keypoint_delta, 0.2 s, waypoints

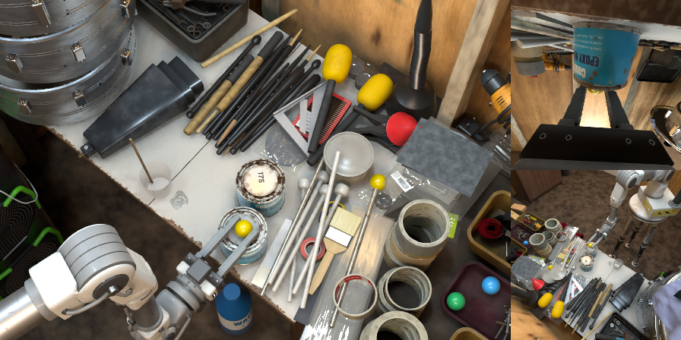R -58 1455 567, 65 -5 76, -76 1 65, 32. Camera 1547, -2 90 43, 100 2 0

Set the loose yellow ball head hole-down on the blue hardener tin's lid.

R500500500514500488486500512
